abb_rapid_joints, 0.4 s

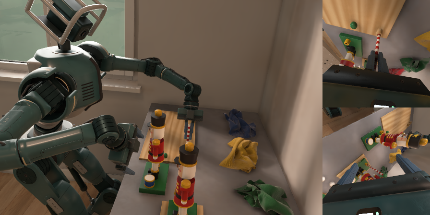R joints 132 100 -126 126 -63 66 -145, 356 -284 978, 26 63 -73, 10 73 67, 110. L joints 78 34 -86 83 103 -64 -48, 524 73 856, -1 -50 -86, 100 0 -1, 10. Torso joints 344. Base. Camera 500 -1062 1501, -8 91 -41, 99 11 5
T_ROB_R: MoveAbsJ [132.0,99.8,-125.6,125.8,-63.2,65.5,-144.7], vmax, fine, tool0;
T_ROB_R: g_MoveTo 110.0;
T_ROB_L: MoveAbsJ [77.6,34.4,-86.2,82.5,102.5,-64.0,-47.8], vmax, fine, tool0;
T_ROB_L: g_MoveTo 10.1;
Set_torso [343.7];
Set_base [0.0,0.0,0.0];

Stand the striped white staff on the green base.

T_ROB_L: MoveAbsJ [77.6,34.3,-86.1,82.4,102.6,-64.0,-47.9], vmax, fine, tool0;
T_ROB_L: g_MoveTo 0.4;
Set_base [-0.1,0.1,0.0];
